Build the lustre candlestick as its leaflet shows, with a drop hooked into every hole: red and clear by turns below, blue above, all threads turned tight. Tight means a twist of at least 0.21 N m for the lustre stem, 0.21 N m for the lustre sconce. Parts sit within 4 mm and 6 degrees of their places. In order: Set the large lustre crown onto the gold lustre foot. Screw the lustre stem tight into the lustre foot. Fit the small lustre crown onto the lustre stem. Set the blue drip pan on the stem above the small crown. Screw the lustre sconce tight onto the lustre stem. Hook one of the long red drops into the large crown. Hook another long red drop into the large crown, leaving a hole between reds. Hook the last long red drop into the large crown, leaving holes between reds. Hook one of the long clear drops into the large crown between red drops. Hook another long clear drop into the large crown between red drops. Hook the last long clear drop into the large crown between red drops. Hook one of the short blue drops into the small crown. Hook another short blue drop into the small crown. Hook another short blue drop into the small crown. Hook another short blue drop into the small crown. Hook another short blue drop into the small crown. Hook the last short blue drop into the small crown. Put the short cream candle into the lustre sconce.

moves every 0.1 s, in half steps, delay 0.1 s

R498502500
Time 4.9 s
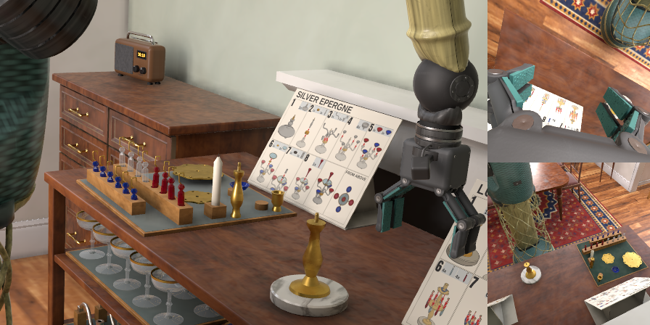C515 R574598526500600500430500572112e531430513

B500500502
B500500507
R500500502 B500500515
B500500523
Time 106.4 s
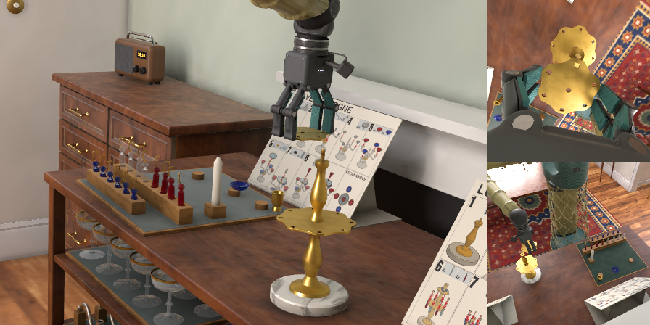C515 R537581618500600500429500430095e462498528

R527504473500496500500
R527504473
R527504473500496498500
R519508479
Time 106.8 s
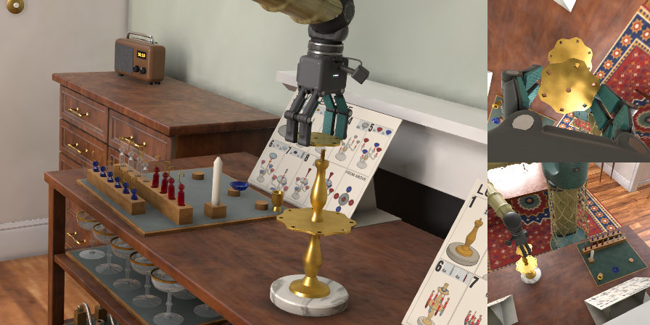C515 R543582612500600500431500428095e462499527

R511510485
R506506494498500500500
hold
hold
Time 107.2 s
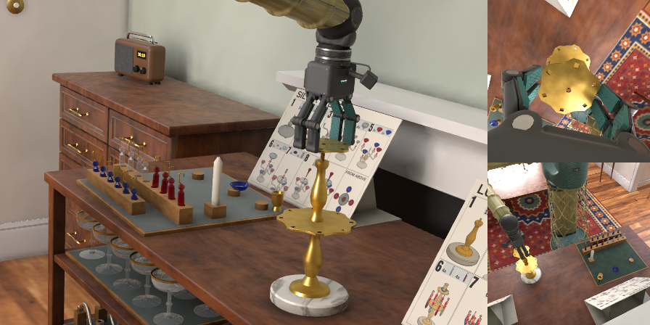C515 R545584610500600500431500427095e462499528

R496500502
hold
hold
hold
R500502502
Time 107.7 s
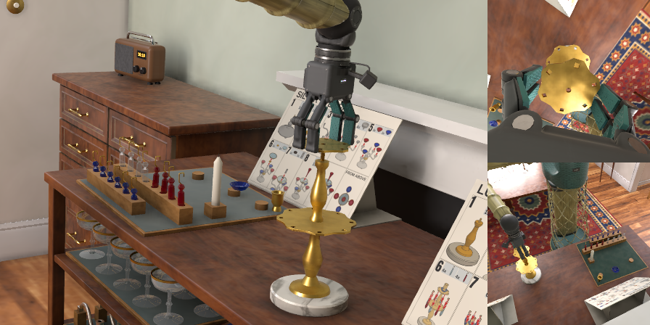C515 R545584610500600500431500427095e462499528

R498504502
R498506502
R498506500
R498508500
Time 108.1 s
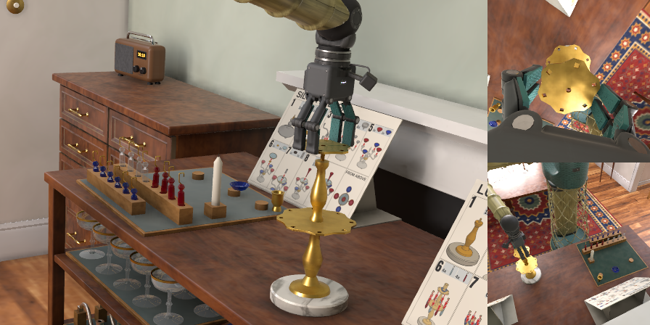C515 R545585610500600500431500427095e462500528

R498508502
R498510502
R498510502
R498510502
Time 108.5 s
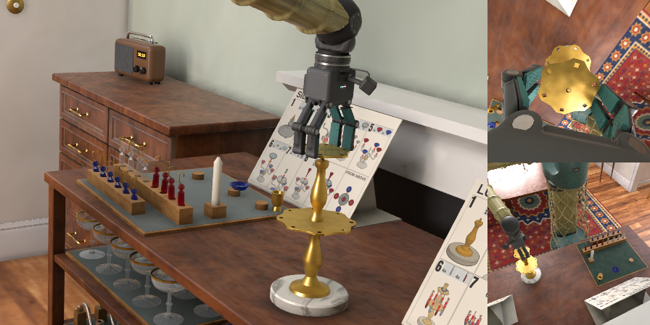C515 R545587610500600500431500427095e462500528

R498508502
R498508502
R498508502
R498506502
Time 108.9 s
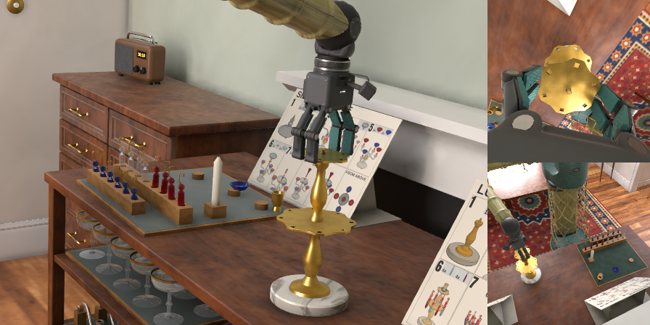C515 R545589610500600500431500427095e463501528

R498506502
R498506502
hold
hold
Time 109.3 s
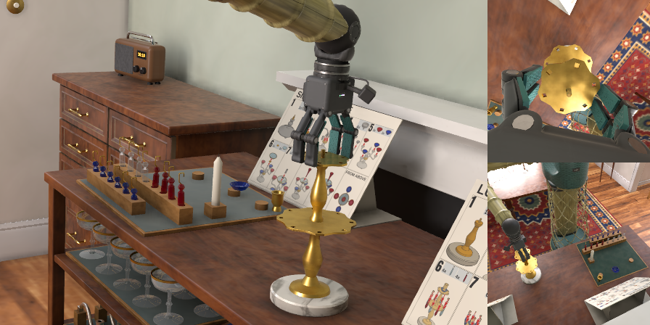C515 R545590610500600500431500427095e463501529

hold
R498500502500500500513
hold
hold
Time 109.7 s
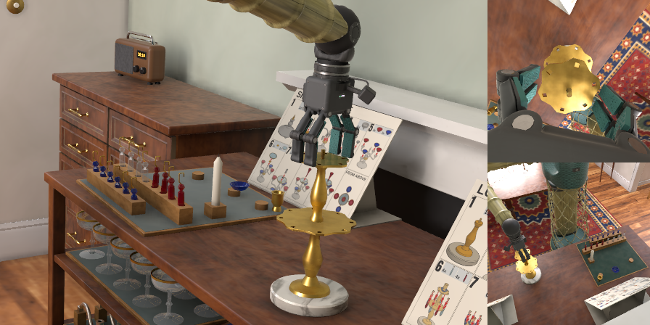C515 R545590610500600500431500427108e463501529

hold
hold
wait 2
R498492502
R498478502
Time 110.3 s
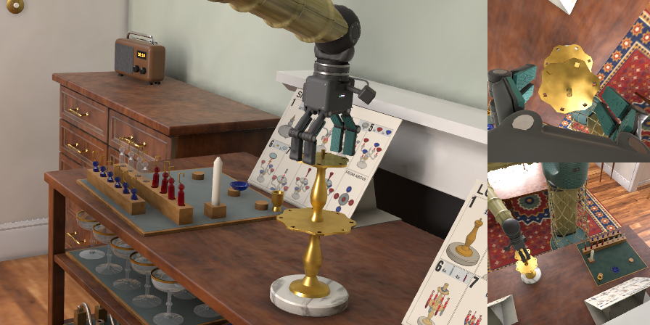C515 R545590610500600500431500427108e463501529

R496460510500498500500
R495448522e498488500
R490448543500496500500
R487460561500494500466
